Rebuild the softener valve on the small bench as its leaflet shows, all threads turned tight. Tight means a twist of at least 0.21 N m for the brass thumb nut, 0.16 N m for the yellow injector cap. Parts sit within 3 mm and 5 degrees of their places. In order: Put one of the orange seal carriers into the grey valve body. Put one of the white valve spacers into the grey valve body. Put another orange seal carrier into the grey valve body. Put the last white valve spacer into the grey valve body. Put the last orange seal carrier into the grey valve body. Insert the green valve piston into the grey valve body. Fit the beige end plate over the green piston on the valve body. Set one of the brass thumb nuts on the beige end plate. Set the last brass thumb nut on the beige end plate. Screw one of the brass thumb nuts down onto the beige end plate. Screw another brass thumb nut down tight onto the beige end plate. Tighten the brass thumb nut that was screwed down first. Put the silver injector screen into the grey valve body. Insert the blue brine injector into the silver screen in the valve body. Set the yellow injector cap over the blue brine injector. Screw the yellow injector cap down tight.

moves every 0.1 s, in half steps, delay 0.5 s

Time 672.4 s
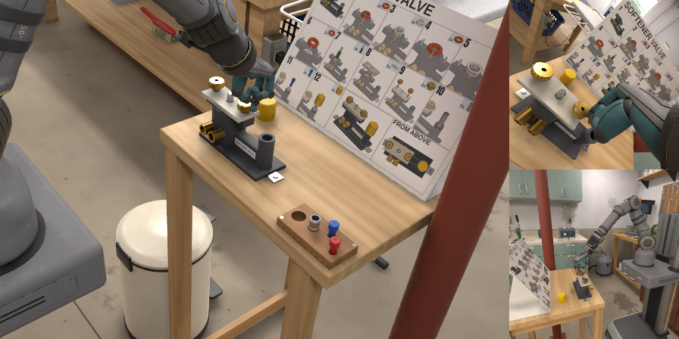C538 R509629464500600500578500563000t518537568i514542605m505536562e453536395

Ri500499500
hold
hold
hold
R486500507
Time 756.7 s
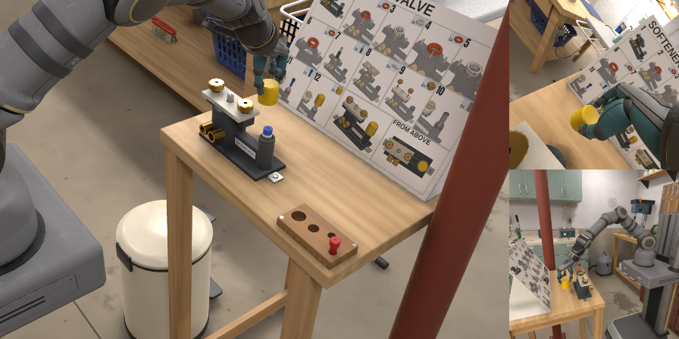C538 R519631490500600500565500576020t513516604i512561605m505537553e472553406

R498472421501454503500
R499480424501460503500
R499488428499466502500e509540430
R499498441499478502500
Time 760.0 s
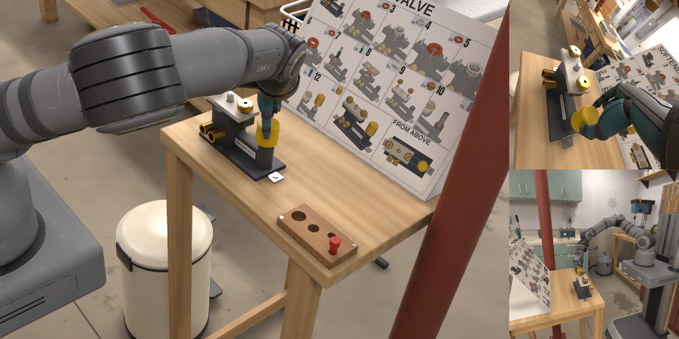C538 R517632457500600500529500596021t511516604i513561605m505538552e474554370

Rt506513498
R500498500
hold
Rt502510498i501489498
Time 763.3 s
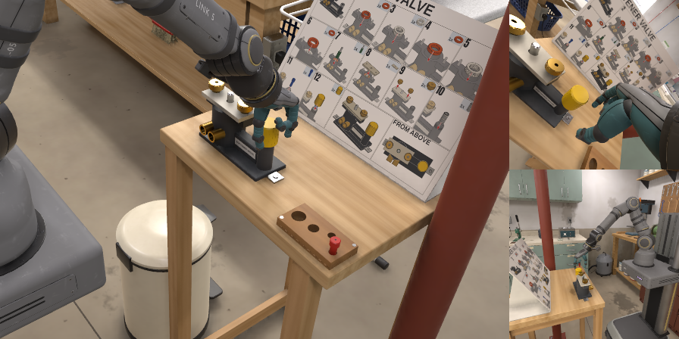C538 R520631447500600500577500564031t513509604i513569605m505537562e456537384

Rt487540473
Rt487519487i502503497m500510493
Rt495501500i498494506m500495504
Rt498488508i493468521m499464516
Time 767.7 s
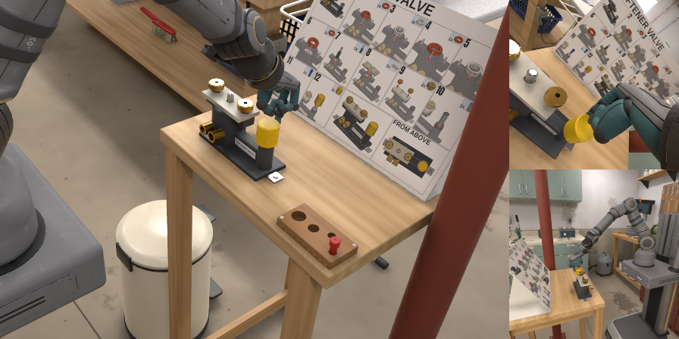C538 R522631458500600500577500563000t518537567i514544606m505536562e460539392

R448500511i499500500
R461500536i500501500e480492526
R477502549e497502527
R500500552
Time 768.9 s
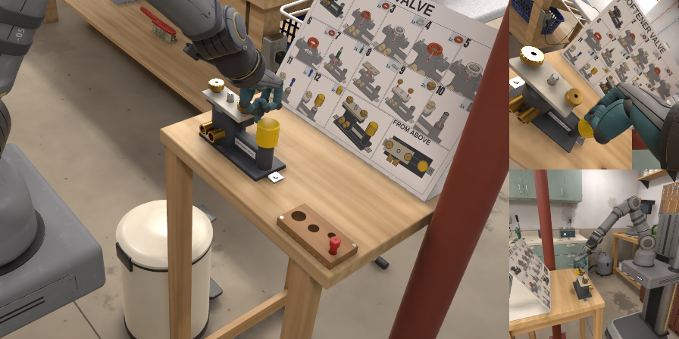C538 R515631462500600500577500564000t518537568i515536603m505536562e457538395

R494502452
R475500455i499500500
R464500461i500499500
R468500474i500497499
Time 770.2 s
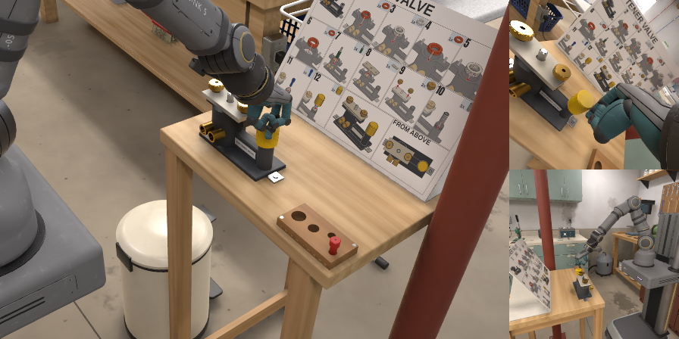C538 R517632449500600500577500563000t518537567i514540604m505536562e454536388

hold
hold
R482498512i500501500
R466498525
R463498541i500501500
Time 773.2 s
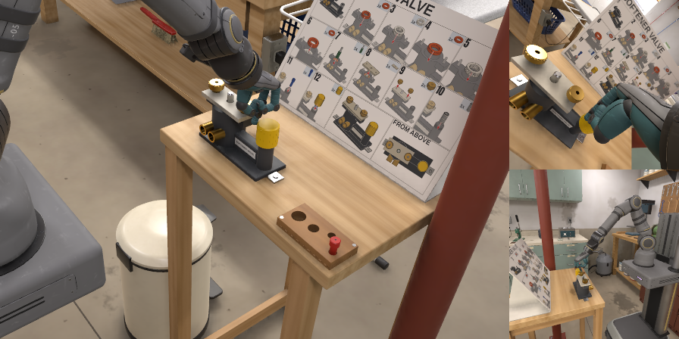C538 R513631460500600500577500563000t518537567i515535603m505536562e453536395

R508502454i499502500
R494500452i500499500
R476500458i500496499
R465500464
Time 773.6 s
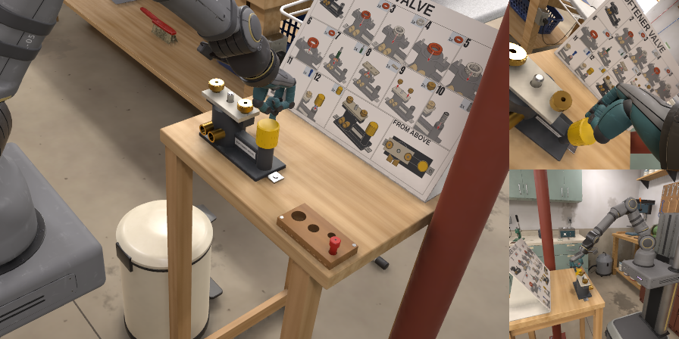C538 R520631461500600500577500564000t518537567i514542605m505536562e459539394

R469500476
hold
Ri500498499
hold
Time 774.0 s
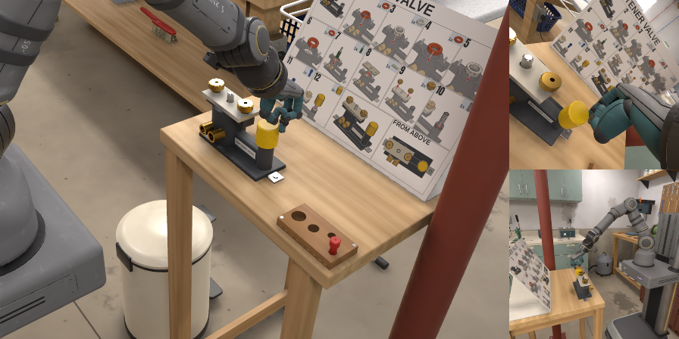C538 R521631452500600500577500563000t518537567i514545606m505536562e458538389

hold
hold
hold
hold
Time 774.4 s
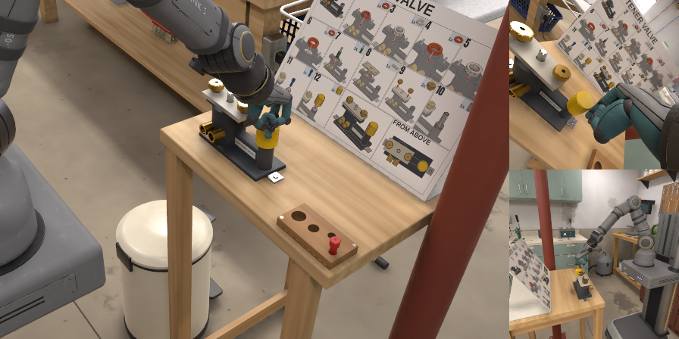C538 R517631449500600500577500563000t518537567i514541605m505536562e454536388

R483500510
R467498523
R464498539
R477498551i499503501
R500500552
R519500547
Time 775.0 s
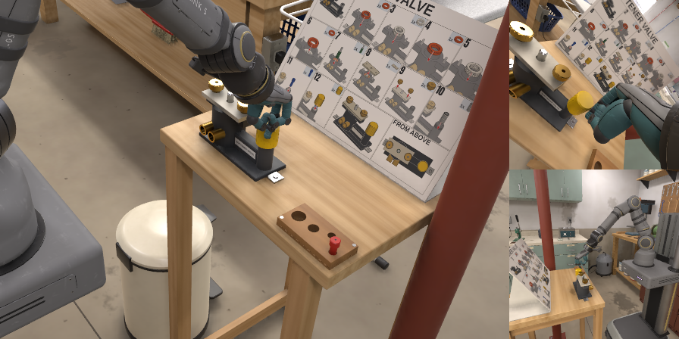C538 R517632450500600500577500563000t518537567i515540604m505536562e454536388

R536500532i499504502
R545500517
R546500498
R544500482
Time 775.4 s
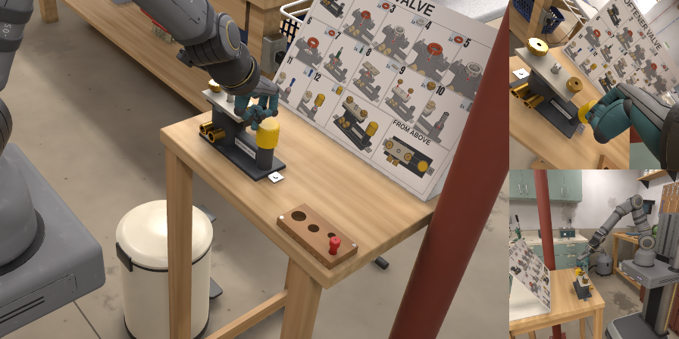C538 R512631457500600500577500563000t518537567i515537603m505536562e452535394

R537500468i500502501
R526502459
R510500454i500498499
R494502452i500497499
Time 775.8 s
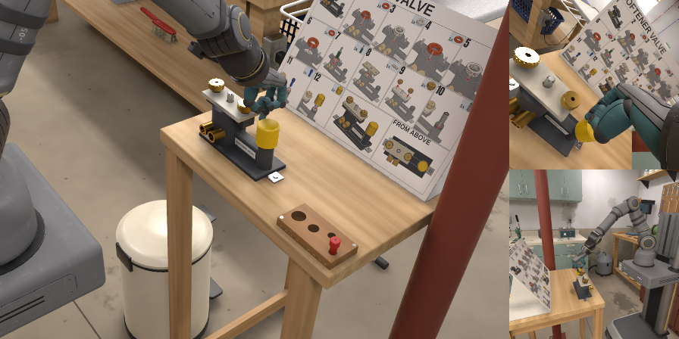C538 R517631462500600500577500564000t518537567i515540604m505536562e457538395

R475500455i500496499
R459500463i501495499
R443500491
R439500522i501496498
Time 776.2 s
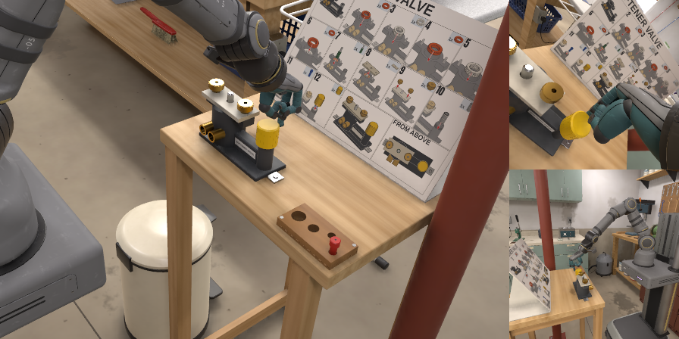C538 R522631456500600500577500563000t518537567i514544606m505536562e460539391

R457500558i500498499
R487500577i500498499e511510541
R529500571i500499500e542526528
R558500548i500500501
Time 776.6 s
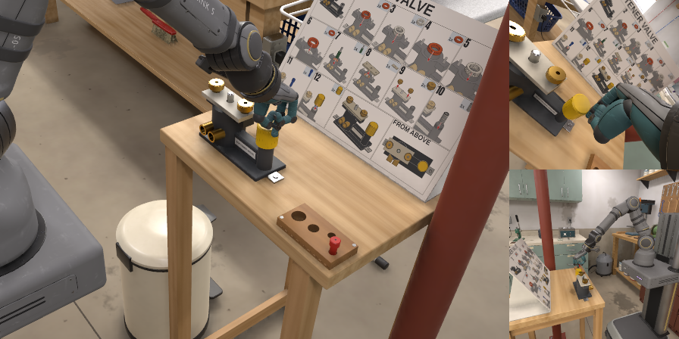C538 R517631450500600500578500563000t518537567i514540605m505536562e454536389

R558500511i500502501
R542498483i500502501
R525498465
R517498459
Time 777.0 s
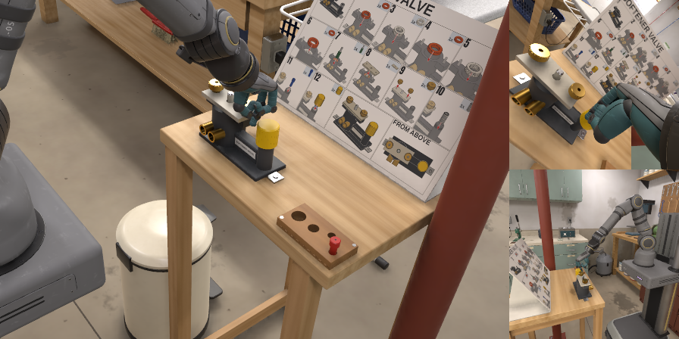C538 R512631460500600500577500563000t518537567i515537603m505536562e452535394

R510500461
R504500460
R494500463i500496499
R485502463
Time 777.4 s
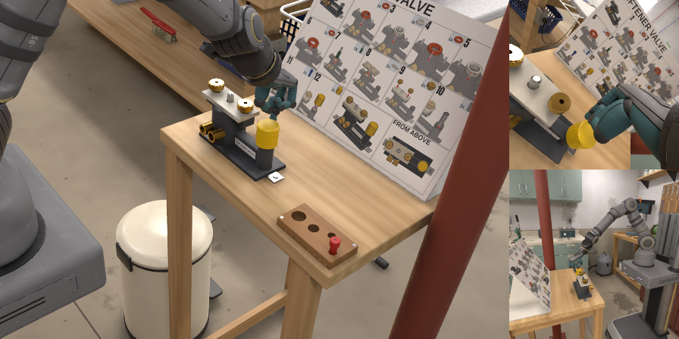C538 R521631461500600500577500563000t518537567i515540605m505536562e460540394

R475500466i500494498
R463500474
R447500497i501494498
R442500526i501496498
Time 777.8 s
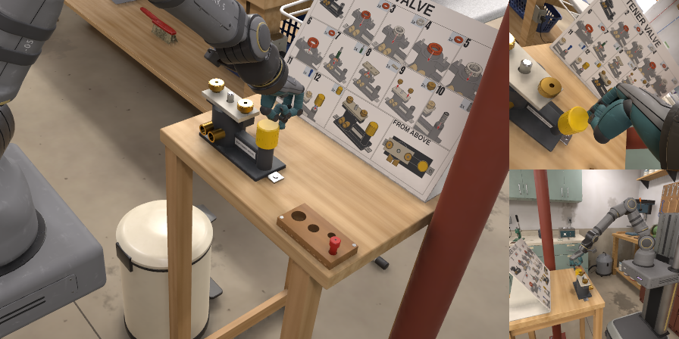C538 R522631456500600500577500563000t518537567i514544606m505536562e460539391

R459500557i500499500
R488500575i500502501
R530500569i499503501
R558500548
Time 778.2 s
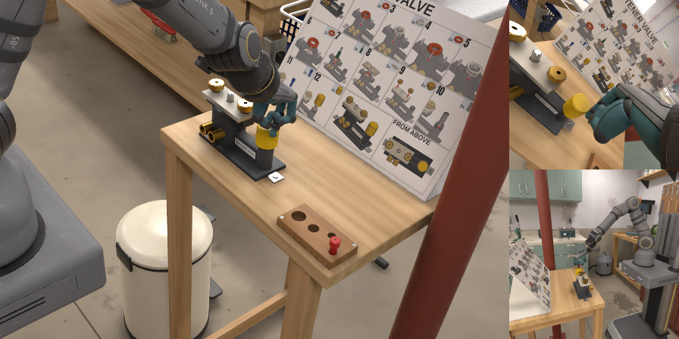C538 R518631450500600500577500563000t518537567i514540604m505536562e456537389

R558500511
R542500483
R525498467
R516500461
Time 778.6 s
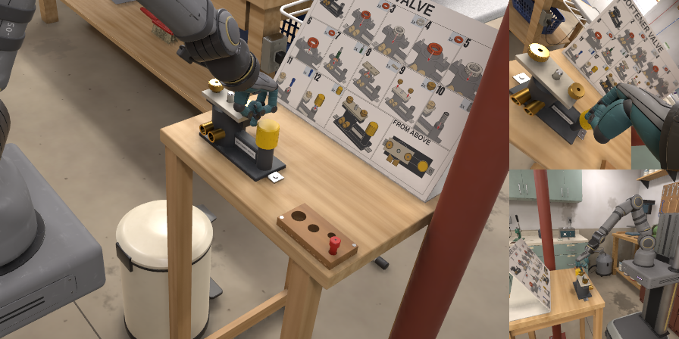C538 R513631461500600500577500563000t518537567i515539604m505536562e453536396

R511500459i500502501
R504500458i500501500
R492500462i500499500
R484500465i500497499
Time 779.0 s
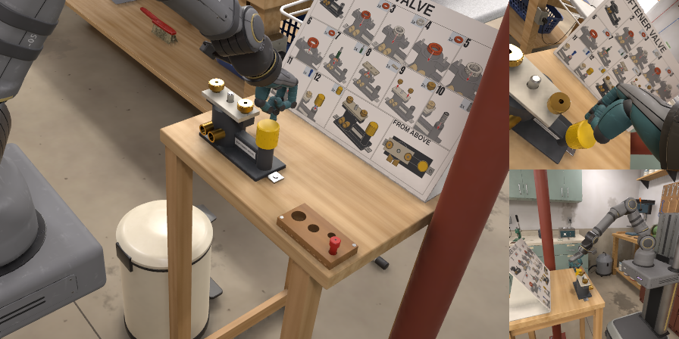C538 R521631461500600500577500563000t518537567i515539604m505536562e459539395

R473500467i501496499
R467500471
R474500480
Ri501495498
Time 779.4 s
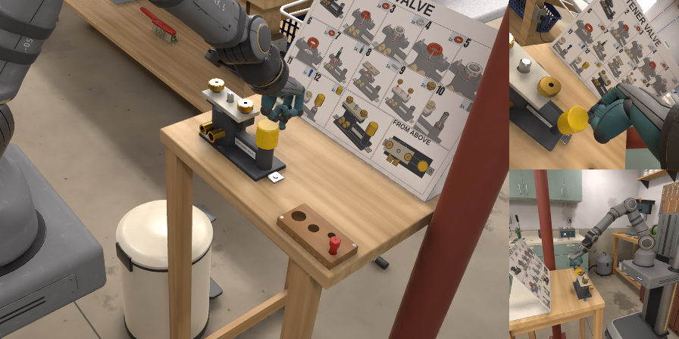C538 R523631455500600500577500563000t518537567i514544606m505536562e459539392

Ri500498499
R500500500i500501500
Ri499501501
Ri499502501
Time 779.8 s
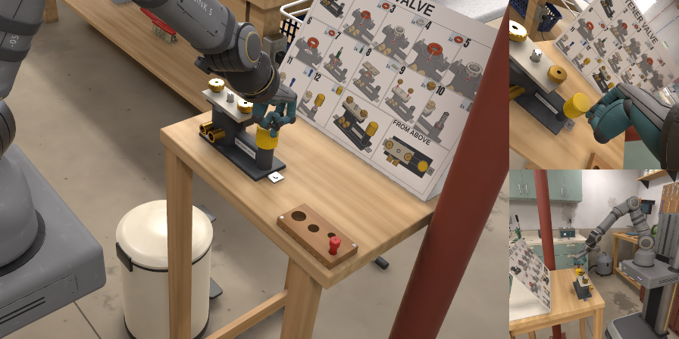C538 R518631450500600500577500563000t518537567i515541605m505536562e454536389

hold
hold
hold
R501490503
R501480507
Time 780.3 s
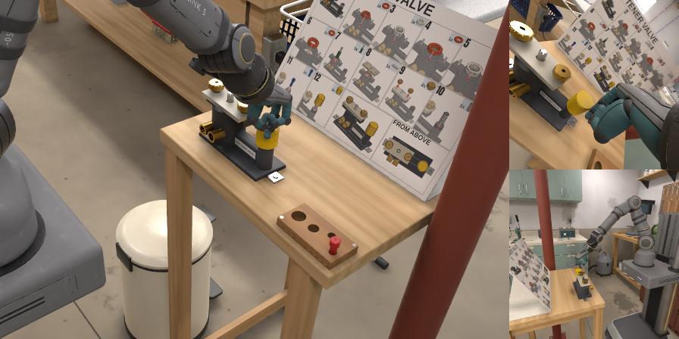C538 R517631449500600500577500563000t518537567i514540604m505536562e454536389

R502474520
R503474534e506502502
R503482540
R502490536
R502498522
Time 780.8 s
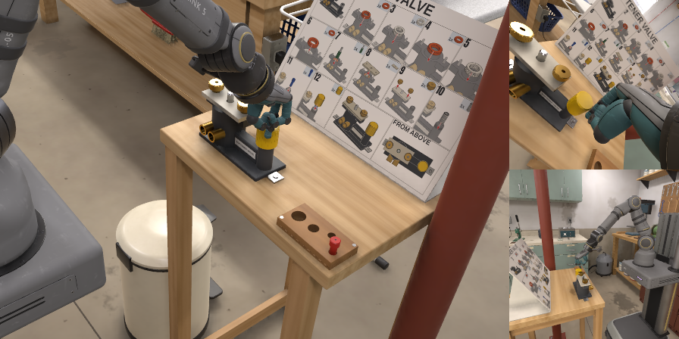C538 R517631450500600500577500563000t518537567i514541605m505536562e454536389

hold
hold
hold
hold
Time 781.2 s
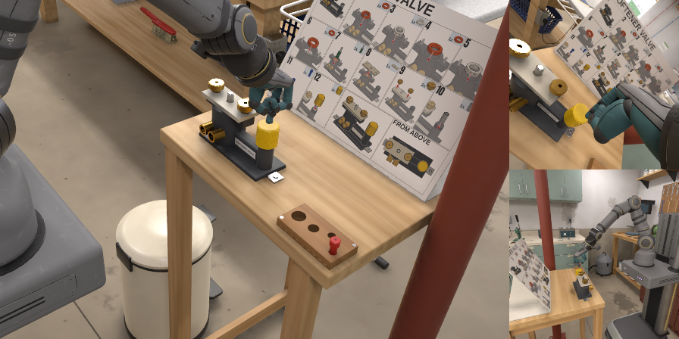C538 R517627456500600500577500563000t518537567i514541605m505536562e455536389

Rt500500507i500507502m500500504
Rt498493525i500523504m499504519
Rt496472535i502535502m499524537
Rt496457528i504535499m500544537
Rt497461512m501544522
Rt499476500i502518496m501531506
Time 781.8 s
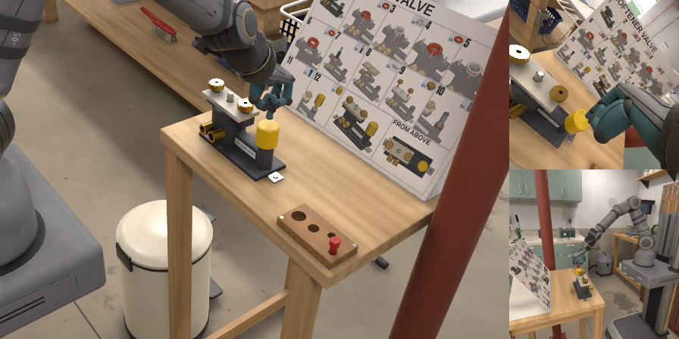C538 R517627457500600500577500563000t518537568i514541605m505536562e455536390

Rt499489498i503509497m501516500
hold
hold
R500502500500496500500t500505501i501497501m500499500
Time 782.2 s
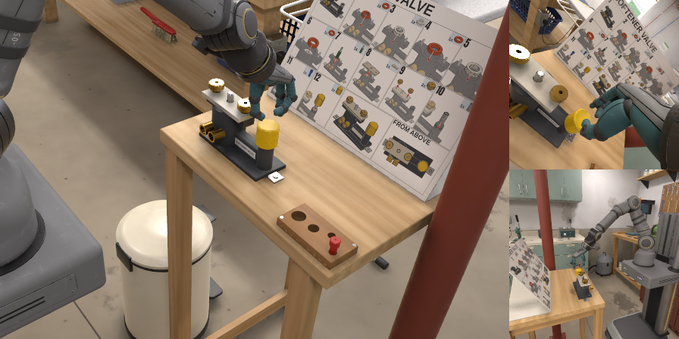C538 R517627457500600500577500563053t514506605i517576608m504566604e455536390

R500504500500488500500t500511501i500490501m500493500
R501508498500478500500t500515501i500485501m500489500
R503512499500468500500t500513500i500488500m500489500
R503514499500460500500t500505500i500496500m500489500
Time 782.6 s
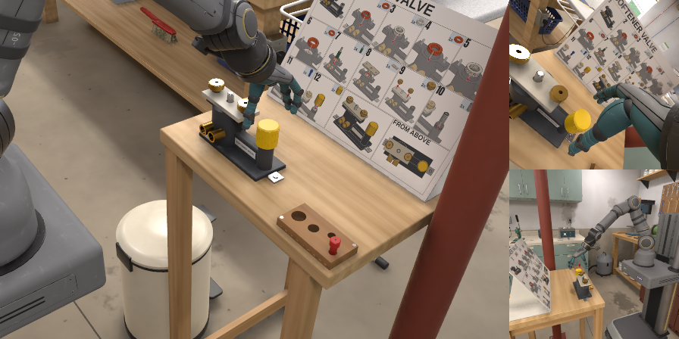C538 R517627457500600500577500563081t512490603i520588604m505589606e455536390

R502516501500456500500t500504500i500496500m500495500
R502516501500454500500m500495500
R500516500499452502500t500505500i500499500m500499500
R501512498499452502500t501513499i500496500m500495499
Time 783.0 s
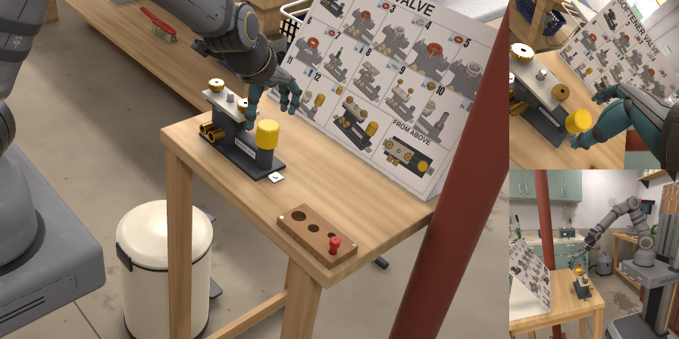C538 R517628457500600500574500568069t513500605i520578605m505583606e457537388

R501510498502454501500t500502500i500498500m500498500
R503508499502456501500t500497500i500500499m500499500
R502508501502462501500i500502500
R500504500500472500500t500496500
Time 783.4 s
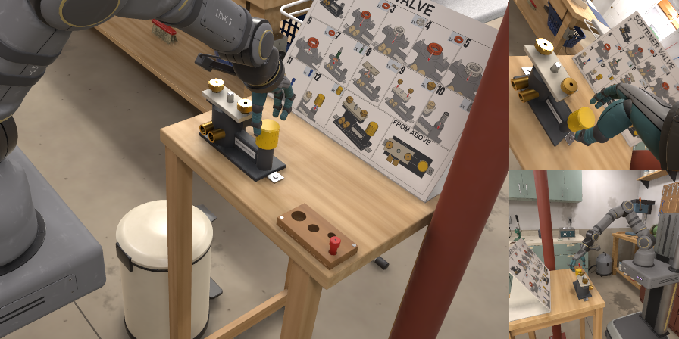C538 R518631457500600499552500585052t513507605i520571605m505573606e468546376

hold
R500500500
hold
hold
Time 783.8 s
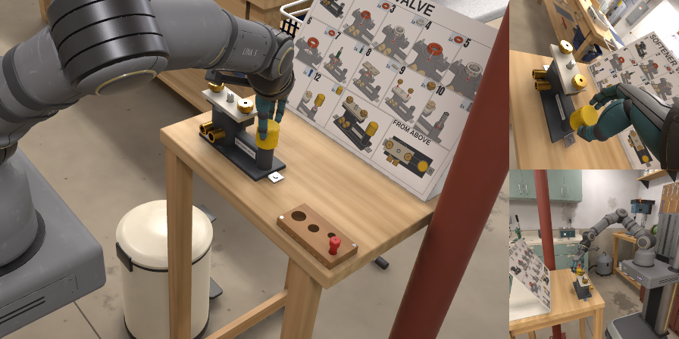C538 R518632457500600500527500596047t513511604i520570605m505570605e476558368

Rt500503500i500497500m500497500
R500500500t500505500i500495500m500495500
Rt500505500i500495500m500495500
Rt500505500i500495500m500495500
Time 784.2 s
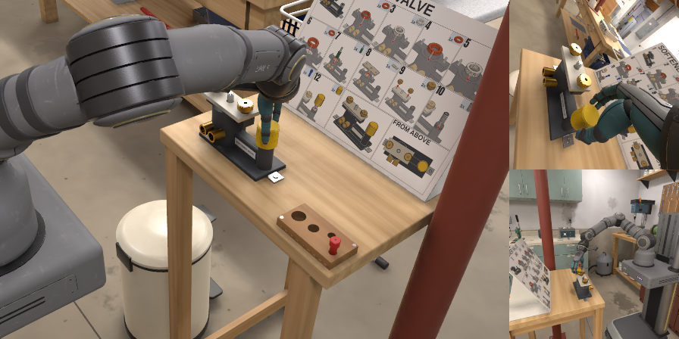C538 R518633457500600500518500598050t513508604i520571605m505570605e478560367

Rt500504500i500495500m500495500
Rt500504500i500495500m500495500
Rt500504500i500495500m500495500
Rt500500499i500499500m500499500
Rt501509498i499496499m500496498
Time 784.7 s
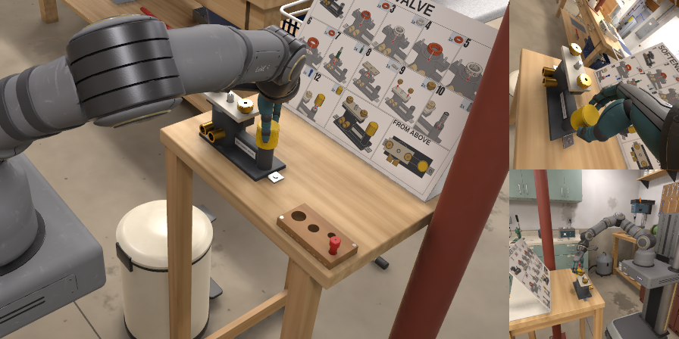C538 R518633457500600500518500598040t513513604i520566605m505565605e478560367

Rt501518496i499491498m500491497
Rt502524494i499488497m500488496
hold
Rt502524493i498487497m499487496
hold
R500500500500504500500
R500500500500516500500t503523493
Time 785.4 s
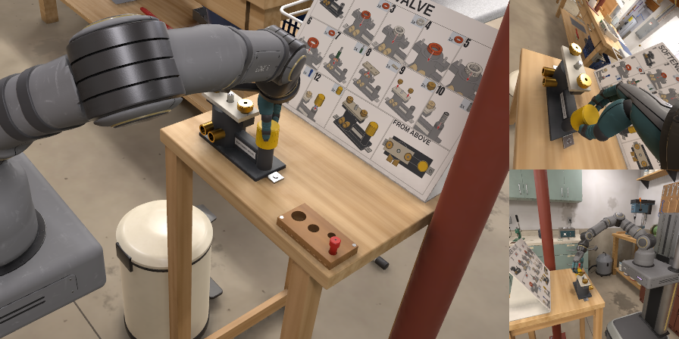C538 R518633457500600500518500598031t512518604i520561605m506561605e478560367

R500500500500530500500
R500500500500542500500
R500500500500546500500
R500500500500548500500
R500500500500548500500
R500500500500548500500t507524493
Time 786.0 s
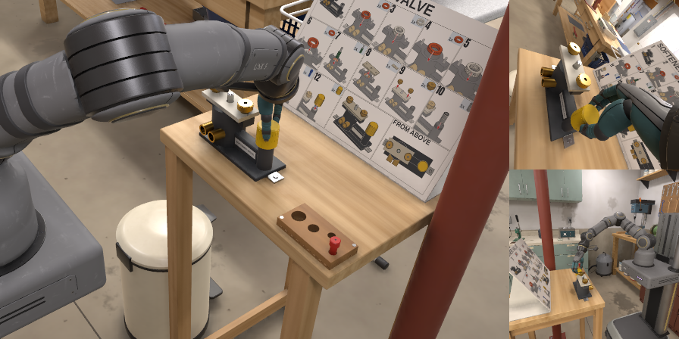C538 R518633457500600500526500597031t511518604i520561605m505561605e476557368

R502498501500546500500
R503498499500538500500
R503498499500528500500t510524493
R503498499500522500500
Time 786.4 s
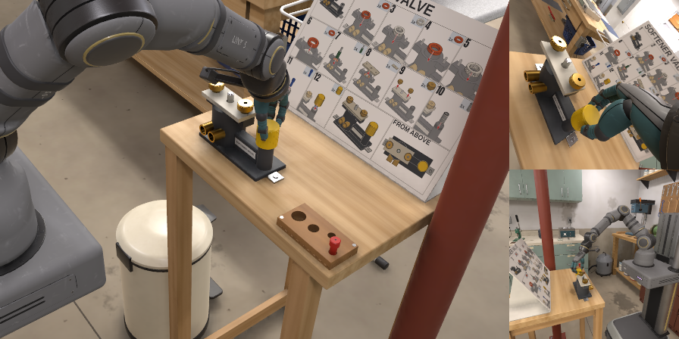C538 R517633457500600500548500588031t509518604i520560605m505561605e471549375

R501500498500496500500
hold
hold
hold
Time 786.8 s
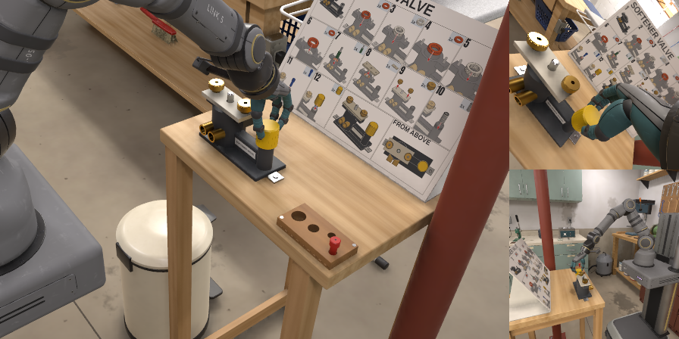C538 R517633457500600500569500573030t508518604i521560605m505561605e460539388

R500500500t509524493
Rt507517496i498492498m500491497
Rt502505499i499498499m500497499
Rt500499500i500501500m500501500
